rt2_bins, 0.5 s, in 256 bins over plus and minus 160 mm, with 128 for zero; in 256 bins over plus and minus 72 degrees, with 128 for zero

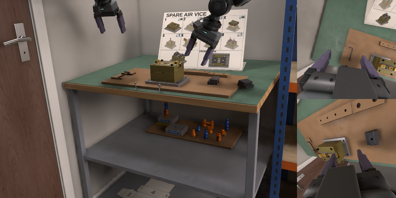R 263 -116 114, -4 43 -90, -5 -90 -43, 66. L 257 270 221, 37 4 -93, 11 -99 0, 94. Base. Camera -798 -549 341, 80 50 -32, 51 -86 -6

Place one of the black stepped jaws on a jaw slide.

0 137 96 112 108 160 46 75 128 128 128 128 128 128 0 128 128 128
